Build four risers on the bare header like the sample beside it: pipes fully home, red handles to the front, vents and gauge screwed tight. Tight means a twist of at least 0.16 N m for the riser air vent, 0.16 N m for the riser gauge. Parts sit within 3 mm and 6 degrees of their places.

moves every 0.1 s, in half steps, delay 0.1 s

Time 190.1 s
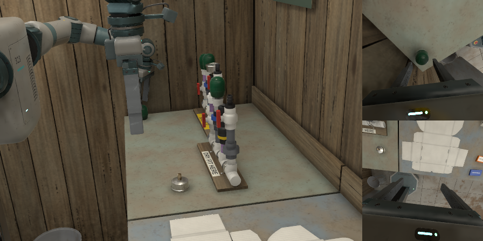C520 R472572449500600500511500401128e420477387 L444649712481598507463500407070e380554684

L498546499
L497566498
L497566498
L498546496
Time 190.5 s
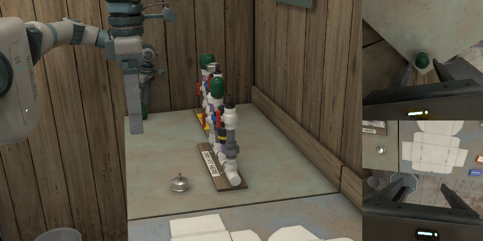C520 R472572449500600500511500401128e420477387 L444656712481598507463499407070e382556684

hold
L499506497
hold
hold
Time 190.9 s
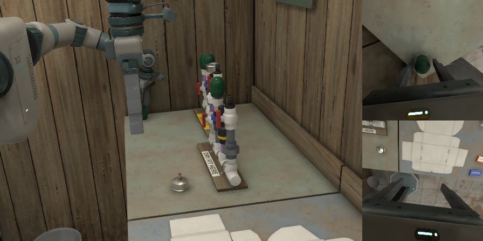C520 R472572449500600500511500401128e420477387 L444661712481598507463500407070e384558683

hold
L498496499500500500460
L498496499500500500460
L498496499500500500460
L499496497500500500490
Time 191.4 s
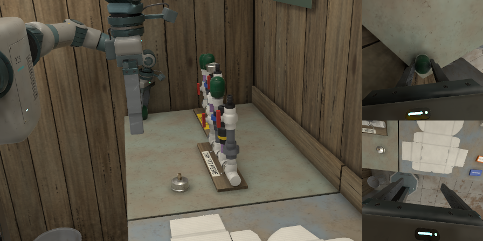C520 R472572449500600500511500401128e420477387 L444661712481598507463500407052e384558683

L503478490500500500490
L514446480500500500490
L533418455501496498500
L559410421501488498500e525478501
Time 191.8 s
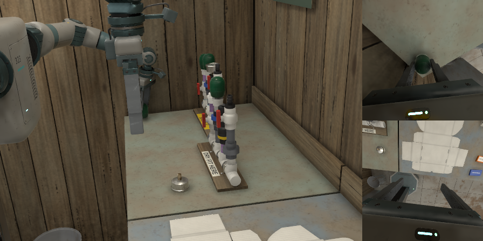C520 R472572449500600500511500401128e420477387 L446657710481598507463500407052e383557683

L581412392500482500500e550484494
L593418378500480500500e568488491
L596422373499480502500e580488486
L597424371500480500500
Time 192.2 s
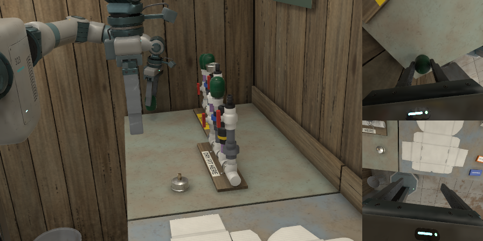C520 R472572449500600500511500401128e420477387 L459643693481598506472501404052e388554683

L597422371500480500500
L597422371498480499500
L597422371498480499500
L597422371498480499500
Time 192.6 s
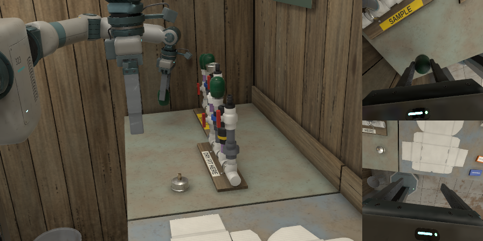C520 R472572449500600500511500401128e420477387 L475630673480598504483500401052e402552680

L598424370499482502500e613478452
Re505496503 L599424372499482502500e618472444
L598424370500482500500e619472435
L597424371500480500500e619470426
